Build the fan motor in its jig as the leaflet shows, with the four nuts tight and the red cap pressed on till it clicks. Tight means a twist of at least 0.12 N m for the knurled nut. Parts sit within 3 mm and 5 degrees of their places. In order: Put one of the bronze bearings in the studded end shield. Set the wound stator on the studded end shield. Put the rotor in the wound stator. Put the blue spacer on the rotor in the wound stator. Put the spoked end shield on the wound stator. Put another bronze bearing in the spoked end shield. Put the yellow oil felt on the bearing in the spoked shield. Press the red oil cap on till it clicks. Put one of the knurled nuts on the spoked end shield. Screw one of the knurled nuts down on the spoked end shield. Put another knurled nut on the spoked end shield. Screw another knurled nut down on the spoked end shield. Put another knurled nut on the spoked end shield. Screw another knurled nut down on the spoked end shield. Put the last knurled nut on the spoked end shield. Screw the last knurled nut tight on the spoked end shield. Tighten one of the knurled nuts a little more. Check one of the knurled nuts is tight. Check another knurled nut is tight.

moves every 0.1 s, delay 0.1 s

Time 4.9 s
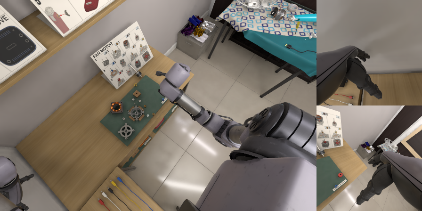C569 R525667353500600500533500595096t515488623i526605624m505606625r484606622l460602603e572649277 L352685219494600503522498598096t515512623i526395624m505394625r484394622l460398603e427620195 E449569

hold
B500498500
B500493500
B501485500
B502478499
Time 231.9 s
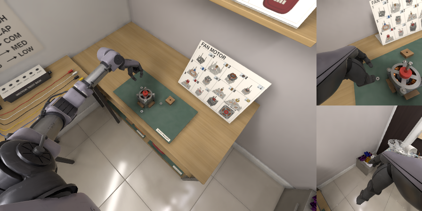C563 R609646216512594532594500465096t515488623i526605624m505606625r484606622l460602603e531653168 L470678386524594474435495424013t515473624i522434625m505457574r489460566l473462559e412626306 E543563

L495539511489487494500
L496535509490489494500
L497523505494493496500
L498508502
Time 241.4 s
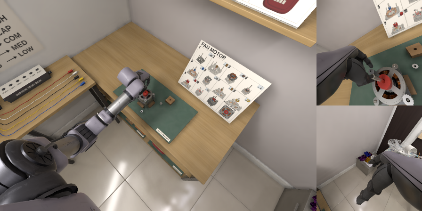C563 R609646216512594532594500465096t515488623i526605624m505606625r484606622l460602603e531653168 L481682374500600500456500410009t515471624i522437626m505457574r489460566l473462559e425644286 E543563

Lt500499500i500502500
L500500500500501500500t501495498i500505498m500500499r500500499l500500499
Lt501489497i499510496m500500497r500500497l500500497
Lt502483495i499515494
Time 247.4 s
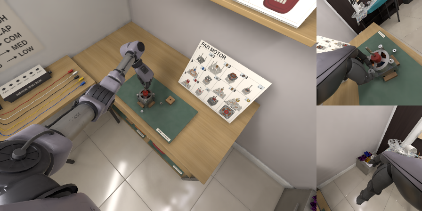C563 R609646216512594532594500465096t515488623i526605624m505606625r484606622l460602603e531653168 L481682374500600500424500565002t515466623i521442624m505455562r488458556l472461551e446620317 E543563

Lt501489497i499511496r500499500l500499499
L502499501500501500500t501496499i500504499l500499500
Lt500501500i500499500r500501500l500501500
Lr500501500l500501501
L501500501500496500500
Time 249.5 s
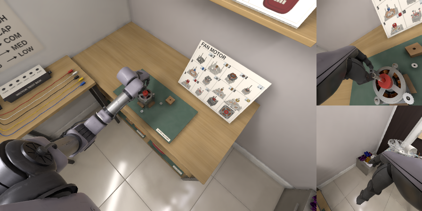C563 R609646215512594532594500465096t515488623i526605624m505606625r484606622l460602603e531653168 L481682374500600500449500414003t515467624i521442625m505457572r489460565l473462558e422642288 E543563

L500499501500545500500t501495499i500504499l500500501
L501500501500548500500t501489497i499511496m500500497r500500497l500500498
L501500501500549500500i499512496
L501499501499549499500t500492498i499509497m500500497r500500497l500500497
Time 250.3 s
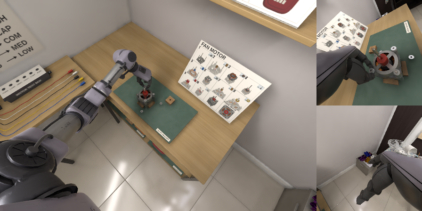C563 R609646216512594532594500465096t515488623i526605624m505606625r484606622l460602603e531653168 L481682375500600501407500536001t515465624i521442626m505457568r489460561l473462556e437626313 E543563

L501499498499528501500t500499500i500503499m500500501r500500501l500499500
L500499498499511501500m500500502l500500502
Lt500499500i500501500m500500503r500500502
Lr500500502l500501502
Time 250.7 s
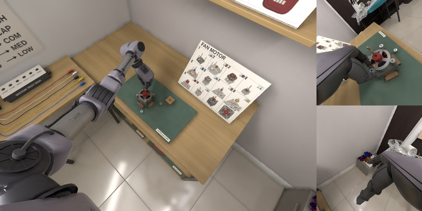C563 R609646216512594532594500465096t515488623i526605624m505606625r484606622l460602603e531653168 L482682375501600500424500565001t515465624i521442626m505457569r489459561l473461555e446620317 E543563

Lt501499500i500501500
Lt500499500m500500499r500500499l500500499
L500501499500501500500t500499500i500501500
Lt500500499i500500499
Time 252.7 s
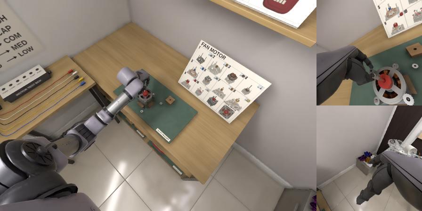C563 R609646216512594532594500465096t515488623i526605624m505606625r484606622l460602603e531653168 L481682374500600500455500411005t515468624i522440626m505457574r489460566l473463559e424644286 E543563

L501500501500538500500t501486495i499513494m500500497r500500497l500500497
L500499502500546500500t502484495i499513495
L501499502500548499500t502484494i499515494m500500497r500500497l500500497
L501499501500548499500i499514494m500500497r500500497l500500498
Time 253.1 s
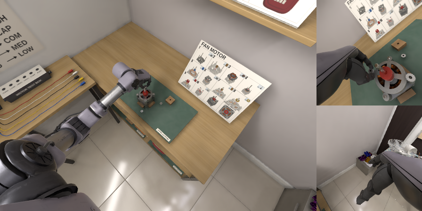C563 R609646216512594532594500465096t515488623i526605624m505606625r484606622l460602603e531653168 L481682374499600500414499449002t515466624i521442624m505457571r489460563l473463557e418636297 E543563

L501499501500548499500t503483494i499515494m500500497l500500498
L501499502500548500500m500500497r500500497l500500498
L501498501500548500500
L501499501500548500500m500500497r500499497l500499498
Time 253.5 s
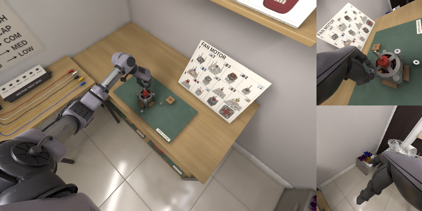C563 R609646216512594532594500465096t515488623i526605624m505606625r484606622l460602603e531653168 L481682375499600501402499518000t515464623i521443624m505457567r489460559l473462554e430629309 E543563

L502499500499545500500
L502498499499528500500t502488496i499515494m500500497r500499498l500499498
L501498499499510501500
L500499499500502501500i499513495m500499498r500499499l500499499
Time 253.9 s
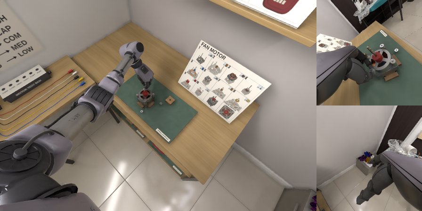C563 R609646216512594532594500465096t515488623i526605624m505606625r484606622l460602603e531653168 L482682374501600500424501564000t514463623i521444624m505457564r488458557l473461552e446620317 E543563

Lt502493498i499506498l500499499
Lt502498500i500501500
Lt502499500i500501500m500500502r500500501l500500501
hold
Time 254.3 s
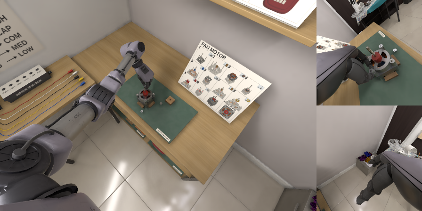C563 R609646216512594532594500465096t515488623i526605624m505606625r484606622l460602603e531653168 L482682374500600500424500565002t514465624i521442625m505456563r488458556l472460551e446620317 E543563

L500500500500501500500t500498499i500501499m500500501l500500501
Lt500498499i500501499m500500498r500500499l500500499
Lt500499499i500501499m500500498
L500500500500496500500i500501500
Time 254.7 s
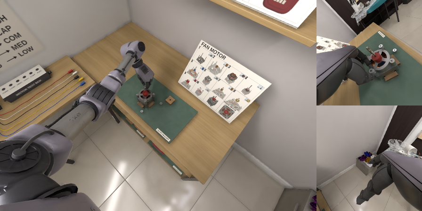C563 R609646216512594532594500465096t515488623i526605624m505606625r484606622l460602603e531653168 L482682374500600500424500566004t513467624i522440625m505456563r488458556l472461551e446620317 E543563

L500501501500479500500t500500499i500500499
L499501501500461500500t500502500i500498500
L497500500500453500500t500503500i500497500
L498500499500452499500i500497500
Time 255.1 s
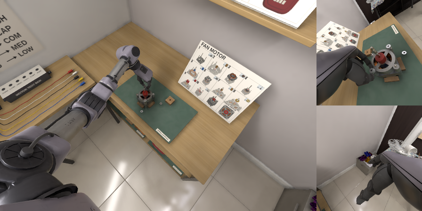C563 R609646216511594532594500465096t515488623i526605624m505606625r484606622l460602603e532653168 L481682375499600500403499524007t513469623i522438625m505456563r488458556l472461551e431629309 E543563

L499500500500450499500t500501500
L499500500500452499500t501501500m500501503r500501503l500501503
L499500500501452499500t501501501m500501506r500501505l500501504
L499500499501451499500t501501501i500499501r500501505l500501505
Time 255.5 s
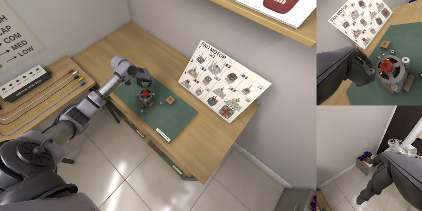C563 R609646216511594532594500465096t515488623i526605624m505606625r484606622l460602603e532653168 L481682375499600499412499452009t514471624i522437625m505457565r488459559l473462553e418636296 E543563

L500500499501451499500m500500506r500501506l500501505
L500500499501455500500t501499500m500500507r500501506l500501505
L500499500501472500500t501495500i500504500
Lt501497499i500503499
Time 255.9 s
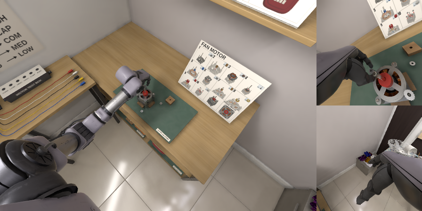C563 R609646215512594532594500465096t515488623i526605624m505606625r484606622l460602603e531653168 L481682374501600499454500411008t515470624i522436626m505457574r489460566l473463559e424644286 E543563

L499500501t501492498i499509497m500499499r500500499l500500499
L500501500501504501500t500501500i500503500m500499500r500501500l500499500
L501500500500521501500t500495499i500504499m500500499r500500499
L501500501500538500500t501488497i499510497m500500497r500500498l500500498
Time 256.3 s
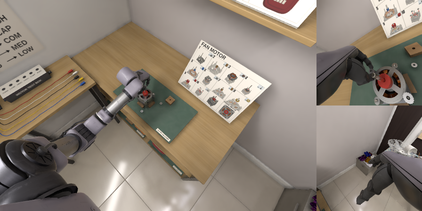C563 R609646216512594532594500465096t515488623i526605624m505606625r484606622l460602603e531653168 L481682374500600500450500414005t515468624i522441625m505456574r489460566l473462559e424644286 E543563

L499499502500546500500t502482494i499515493r500500497
L500499502500548500500m500500497r500500497l500500497
L501499502500549499500t501486495i499514494m500500497r500500497l500500498
L501498502500548499500i499513495m500500497r500500497l500500498
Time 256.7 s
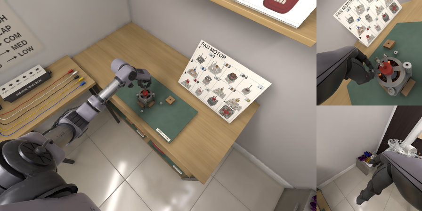C563 R609646215512594532594500465096t515488623i526605624m505606625r484606622l460602603e531653168 L481683374499600500403499474000t515464623i521444624m505456570r489460562l473462556e419634300 E543563

L501498502500547500500m500500497r500500497l500500498
L501499502500548500500m500500497r500499497l500500498
L501499502499548500500
L502498501499545500500t502488496i499511496m500500497r500499498l500499498
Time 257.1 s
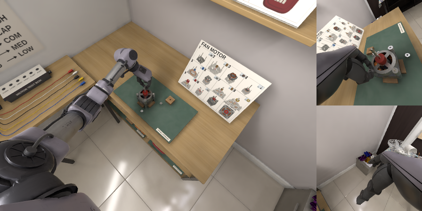C563 R609646215512594532594500465096t515488623i526605624m505606625r484606622l460602603e531653168 L481683374500600500410499544000t514462623i521445624m505456566r488459558l473462554e437626313 E543563

L503498501499528500500t502490497i499510496r500499498l500499498
L503498501500511500500t502491497i499509496m500499498
Lt501493498i500507497r500499499l500499499
Lt501495498i500505498m500499499r500499499l500499499
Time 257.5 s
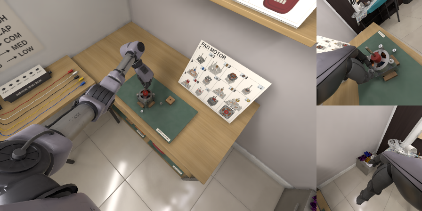C563 R609646215512594532594500465096t515488623i526605624m505606625r484606622l460602603e531653168 L481682374500600500424500565000t515463623i521444624m505456563r488458556l473461552e446620317 E543563

Lt501497499i500504499
L503499501500501500500t500498499i500502499
Lt500499500i500501500m500501501r500501501l500501501
Li500501500
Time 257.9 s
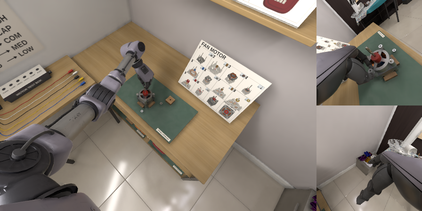C563 R609646216512594532594500465096t515488623i526605624m505606625r484606622l460602603e531653168 L482682374500600500425500566003t515466624i521442625m505455563r488458556l472461551e447620317 E543563

L503499502500496500500t500499499i500501499
L502500502500479500500t500499499i500501499
L501500502500461500500t499500499i500499499
L498500500500452500500t499500499i500498499
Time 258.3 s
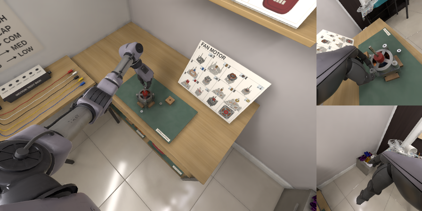C563 R609646216512594532594500465096t515488623i526605624m505606625r484606622l460602603e531653168 L482682375499600500409499541005t515467624i522440625m505456564r488458557l473461552e437626312 E543563

L498500499500450499500
L499500499500451498500
L500500499501452498500t501500500
L500500499501451499500i500501500
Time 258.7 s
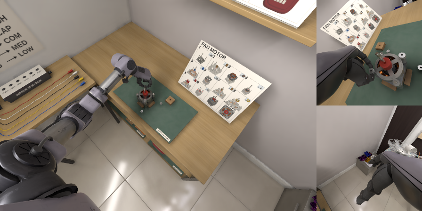C563 R609646216511594532594500465096t515488623i526605624m505606625r484606622l460602603e532653168 L481682375499600500405499469006t514468623i522439624m505456564r488458557l473461552e419634299 E543563

L500500499500451499500t501502501i500496501m500501510r500502509l500501507
L500500499501451499500t501497500i500501500m500501509r500501508l500501506
L500499500501454500500t501494499i500504499m500500504r500500503l500500502
L500499500501472500500t501490498i499508498m500500497r500500497l500500498
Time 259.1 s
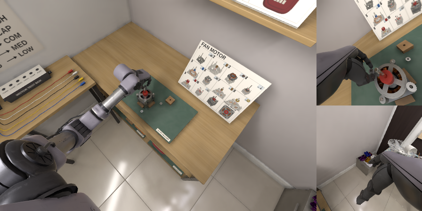C563 R609646216512594532594500465096t515488623i526605624m505606625r484606622l460602603e531653168 L481682375500600499442500419006t515468624i522438624m505457572r489460564l473462558e420641290 E543563

L501499500t501491497i499507498r500500497
Lt502490497i499507498m500500497r500500497l500500498
L501500501500504501500t502490497m500500497r500499497l500500498
L501500501500521500500m500500497l500499498
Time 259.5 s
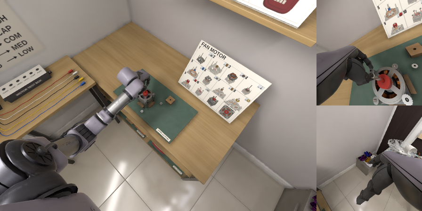C563 R609646216512594532594500465096t515488623i526605624m505606625r484606622l460602603e531653168 L481682374500600500453500412002t514466623i522441624m505457567r489459559l473462554e425644286 E543563

L501499502500538500500t503490497m500500497r500499498l500499498
L501499502500546500500t503489497r500499498l500499498
L502500501500548500500i499507498m500499498l500499498
L502499501500548499500r500499499
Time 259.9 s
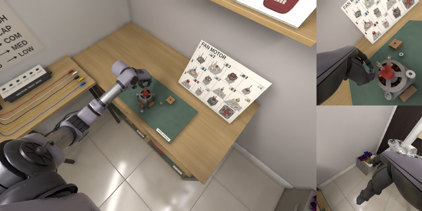C563 R609646216511594532594500465096t515488623i526605624m505606625r484606622l460602603e532653168 L481682375499600500414499449002t515466623i522441624m505457564r488458557l473461552e419638293 E543563

L502499501499548499500m500499499r500499499l500499499
L502500501499547500500
L502500500500548500500
L502500500500548500500
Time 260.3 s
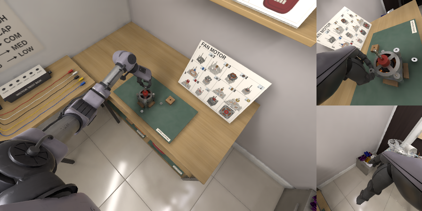C563 R609646216512594532594500465096t515488623i526605624m505606625r484606622l460602603e531653168 L482682375500600501404499528003t516466623i522441624m505456563r488457556l472460551e431628310 E543563

L502500499499544500500
L502499499499528500500
L502499499499511501500t500491498i499509497m500499499
hold
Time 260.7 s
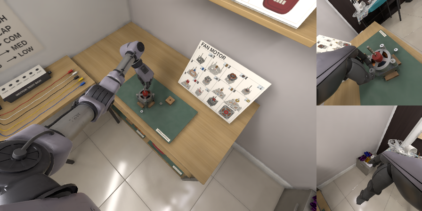C563 R609646216512594532594500465096t515488623i526605624m505606625r484606622l460602603e531653168 L482682375500600500424500565003t515466624i522440625m505455563r488457556l472460551e447620317 E543563

Lt500489497i499510497
Lt501491498i500507498
Lt501497499i500502499
L501500500500501500500t501500500i500499500
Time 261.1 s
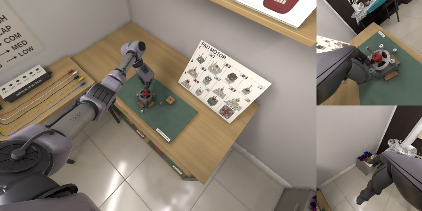C563 R609646216512594532594500465096t515488623i526605624m505606625r484606622l460602603e531653168 L482682375500600500424500565003t515466624i522441625m505455562r488457556l472460551e447620317 E543563

Lt500501500
L501500500500496500500i500499500
L499501501500478500500t500501500i500499500
L498501500500461500500t500501499i500498500
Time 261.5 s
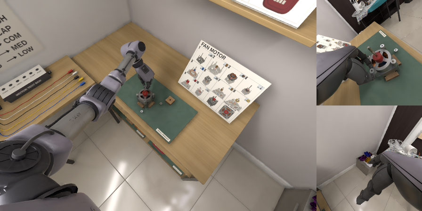C563 R609646216512594532594500465096t515488623i526605624m505606625r484606622l460602603e531653168 L482682375499600500416499555006t515468624i522439625m505455562r488457556l472460551e442623315 E543563

L497501499500453499500i500499500
L499500499500452499500m500501501
L500499500500450499500t500502500m500501504r500501503l500501503
L499500500500451499500t500502501i500499501m500502507r500502506l500501504
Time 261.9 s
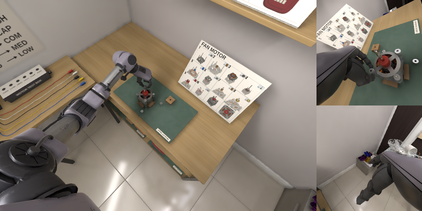C563 R609646216511594532594500465096t515488623i526605624m505606625r484606622l460602603e532653168 L482682375499600499401498486008t515470624i522438625m505456564r488457556l472460552e422633303 E543563

L498500499501451499500m500500506l500501504
L499500499501452499500i500499500m500500505r500501505l500501504
L500500499501452499500i500499500m500500504r500501504l500501504
L500500500501456500500t500498500i500502500m500500505r500501504l500501504
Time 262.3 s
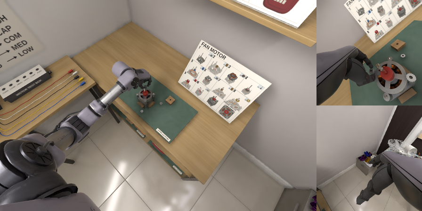C563 R609646216512594532594500465096t515488623i526605624m505606625r484606622l460602603e531653168 L481682375500600499436499424009t515471624i522437625m505456571r489460563l473462557e420641290 E543563

L500500500501472500500t500499500i500500501m500500503
Lt501494499i500504499m500500501r500500501l500500501
L499500501501499501500t500499500i500502500r500500501
L499500501501505501500t500499500
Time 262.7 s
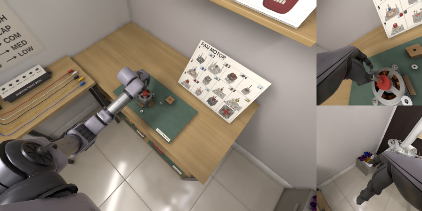C563 R609646216512594532594500465096t515488623i526605624m505606625r484606622l460602603e531653168 L481682375500600500456500410005t515469624i522440625m505456574r489460566l473462560e425644286 E543563

L501500501500521501500t500495499i500505499m500500499r500500499l500500499
L501500501500538500500t501489497i499511496m500500497r500500497l500500497
L500499501500546500500t501487496i499512495m500500497
L500499501500548500500m500500497r500500497
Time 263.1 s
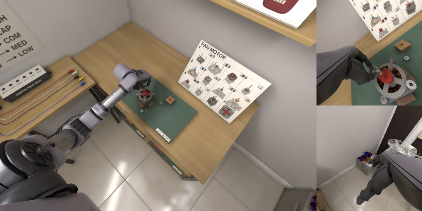C563 R609646216511594532594500465096t515488623i526605624m505606625r484606622l460602603e532653168 L481682375499600500420499440000t516464623i521445624m505456571r489460564l473462557e419639293 E543563

L501499501500549499500i499508497m500500497r500500497l500500498
L501499502499549499500m500500497l500500498
L501499502499549500500m500500497r500500497l500500498
L501499502500548500500m500500497l500500498
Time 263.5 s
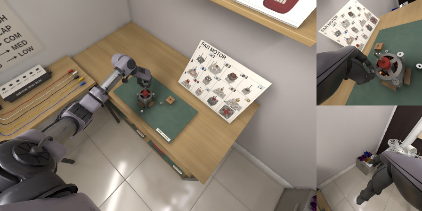C563 R609646215512594532594500465096t515488623i526605624m505606625r484606622l460602603e531653168 L482682375499600500400499510000t516464623i521445624m505456568r489460560l473462555e426630306 E543563

L501499501500548500500i499508497m500500497r500499497l500499498
L501499500499545500500t501494499i500507498m500500497l500499498
L501499499499528500500t501496499i499506498r500499498l500499498
L501499499499511501500t501496499i499506498m500499498r500499498
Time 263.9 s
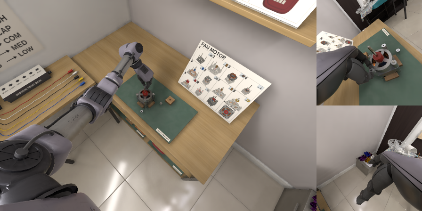C563 R609646216512594532594500465096t515488623i526605624m505606625r484606622l460602603e531653168 L482682375501600500421501562000t514463623i521444625m505456564r488459558l473461553e443622316 E543563

Lt501498499i500502499m500499499r500499499l500499499
Lt501499500i500501500m500500501r500499501l500499501
L500500499500500500500m500500502l500500501
L499500499t501499500i500502500m500500501r500501500
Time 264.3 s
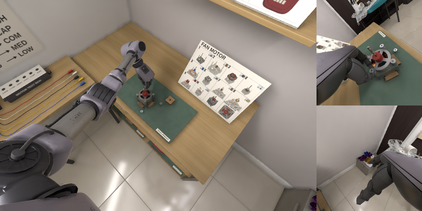C563 R609646216512594532594500465096t515488623i526605624m505606625r484606622l460602603e531653168 L482682375500600500424500565001t514465624i521442625m505456564r488458557l472460552e447619317 E543563

L499500499500501500500t500499499i500501499m500500499r500501499l500501499
Li500501499
L500501500500496500500t501499499i500501499
L499501501500478500500t501499500i500500499
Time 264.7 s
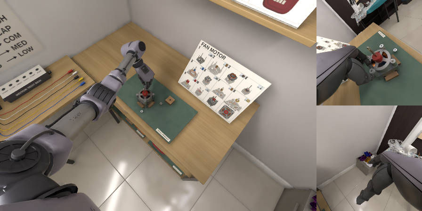C563 R609646216512594532594500465096t515488623i526605624m505606625r484606622l460602603e531653168 L482682375500600500423500564004t513467623i522441625m505456563r488459556l473461551e446620317 E543563

L498500501500461500500t501502500i500498500
L497500499500453500500t501503500i500497500
L499500499500451499500
L500500500500451499500t500501500m500500501r500500501l500500501
